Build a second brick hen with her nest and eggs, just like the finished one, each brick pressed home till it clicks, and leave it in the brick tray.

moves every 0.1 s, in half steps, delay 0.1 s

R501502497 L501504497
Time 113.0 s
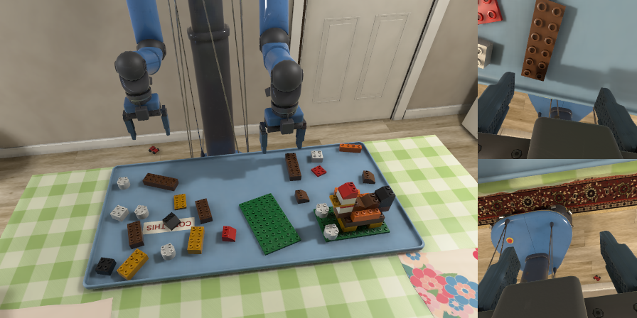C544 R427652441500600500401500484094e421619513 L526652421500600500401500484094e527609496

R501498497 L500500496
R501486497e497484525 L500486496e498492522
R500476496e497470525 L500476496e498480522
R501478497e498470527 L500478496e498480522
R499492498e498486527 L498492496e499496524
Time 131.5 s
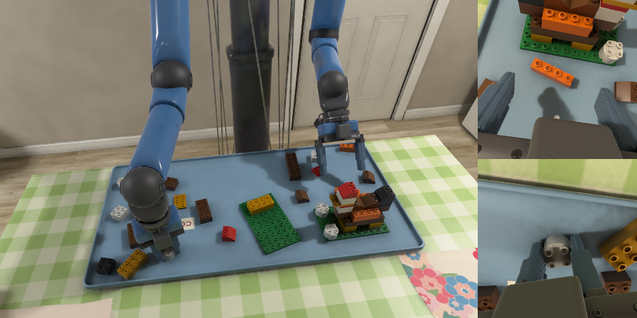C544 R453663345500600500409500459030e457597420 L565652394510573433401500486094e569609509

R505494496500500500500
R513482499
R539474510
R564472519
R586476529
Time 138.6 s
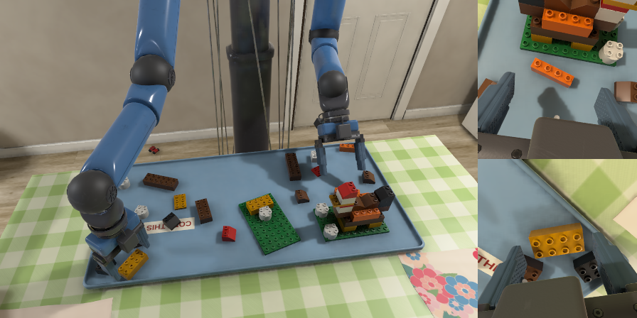C544 R434658338500600500447500415078e448590411 L565651394510573433401500486094e569609509

R498526490
R498520490
R500516489
R501514491500500500460
R499510492500500500460
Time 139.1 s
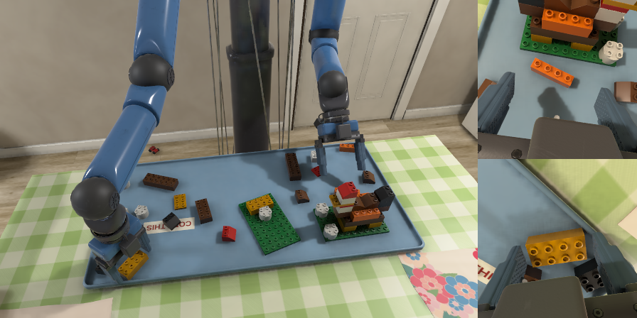C544 R434662337500600500447500415078e448589410 L565652394510573433401500486094e569609509

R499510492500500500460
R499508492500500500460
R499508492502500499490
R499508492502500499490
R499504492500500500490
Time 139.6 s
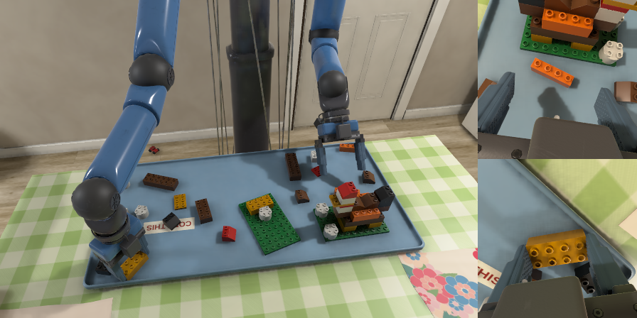C544 R434662338500600500447500415062e448588410 L565651394510573433401500486094e569609509

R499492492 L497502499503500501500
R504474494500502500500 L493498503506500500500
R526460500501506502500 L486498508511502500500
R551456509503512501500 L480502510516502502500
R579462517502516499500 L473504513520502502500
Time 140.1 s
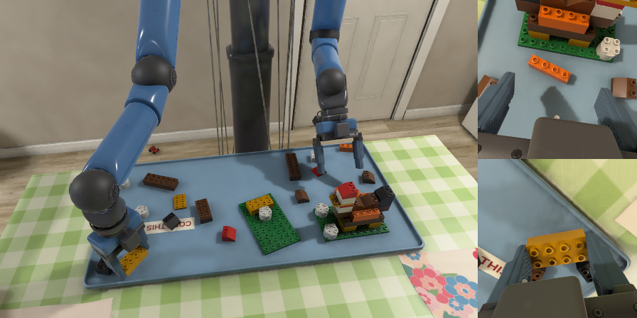C544 R438654339500600500445500417063e451592414 L562651396509577437401500486094e570610507

R600472522500520500500 L468504517524502501500
R609484524500524500500 L463506522529502503500
R610490526502524499500 L458508524534504503500
R610494526502524499500 L453508524534504503500
R610498526502524499500 L456510525534504503460
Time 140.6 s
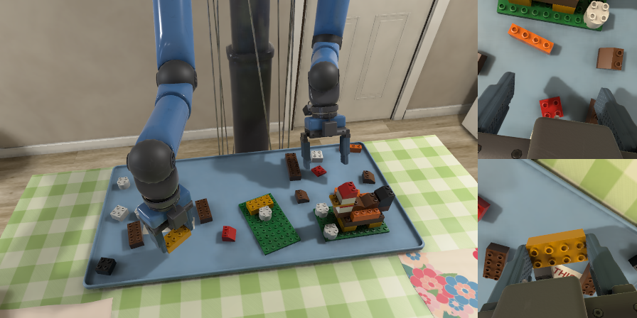C544 R466647347499600500428499430062e463599423 L552651402506591459401501489094e570612496

R610504526501524497500 L458512524532504504460
R610508526499524498500 L459512521529504503460
R609510524500524500500 L465514519527504502500
R608516525502524499500 L468514517523504503500
R598524522501522497500 L474514515521502504467
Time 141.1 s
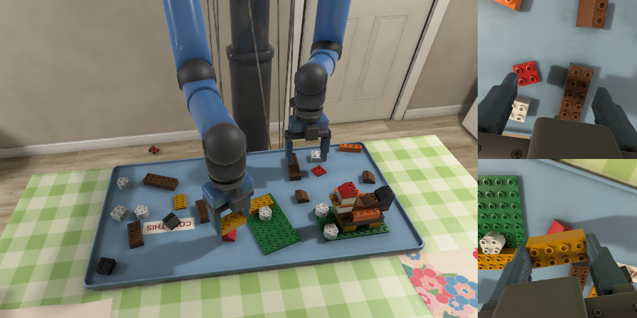C544 R497647356499600500414499449062e474600427 L541653409502599486400501493073e567613486

R585530517499518498500 L477514512519502503500
R566538512500514500500 L482514508513502501500
R544542508500510500500 L484516504509502501500
R524538501 L490516502507500501500
R509532496 L496514500
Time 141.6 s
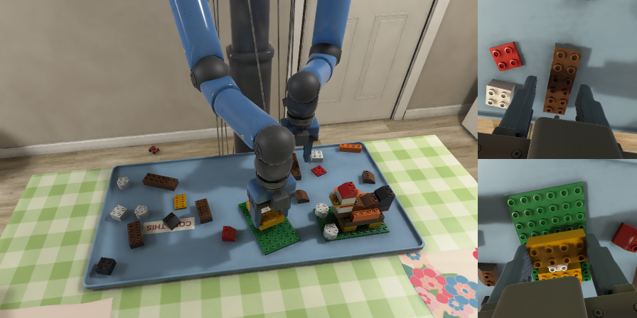C544 R515656361499600500408500461062e480599428 L535656412500600499400500495047e565613481

R502520495
hold
L499504498
hold
hold
hold
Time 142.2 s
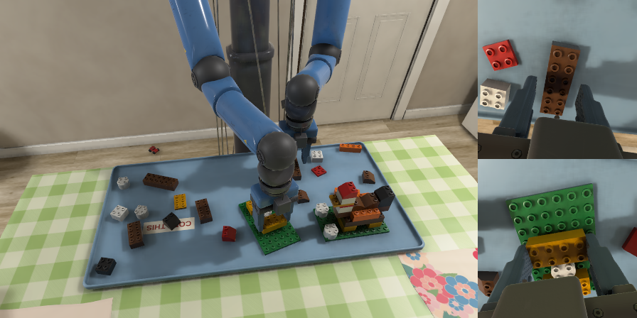C544 R515658361500600500408500461062e480599429 L535657412500600500400500495047e565613481

hold
L499502498
hold
L499504498
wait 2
R500506500 L498506496500502500500
R499508503 L499510498
R500510500 L499514498
